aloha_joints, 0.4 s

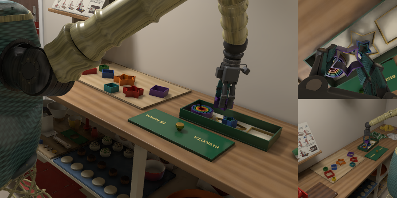R joints 163 47 -11 104 -49 -55 65, 621 -606 96, 1 1 -100, -88 -47 -1, 63. Torso joints 566. Base. Camera -546 -835 533, 84 40 -37, 46 -88 9
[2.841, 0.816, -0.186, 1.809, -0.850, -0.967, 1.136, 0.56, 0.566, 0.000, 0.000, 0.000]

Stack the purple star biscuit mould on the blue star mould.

[2.892, 0.850, -0.279, 1.803, -0.875, -0.957, 1.119, 0.53, 0.566, 0.000, 0.000, 0.000]
